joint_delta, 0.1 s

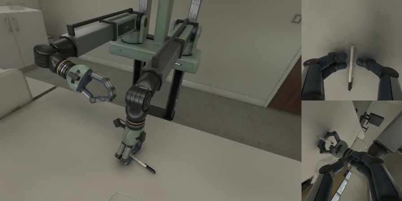R joints 2 86 244 69 -92 -128, 706 37 197, -3 94 -35, -55 28 79, 0, tips 0 -8 145, 12 8 147, -12 3 145. L joints -2 83 274 0 -79 -14, 756 148 2, 7 0 -100, -96 28 -7, 19, tips 0 19 130, 12 -18 131, -12 -18 131. Torso joints 572. Camera 1103 271 502, -81 -19 -56, -31 94 13

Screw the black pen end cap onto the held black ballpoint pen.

Rt500505498i500495498m500499500 L500497500500504500499t500500500i500500500m500500500
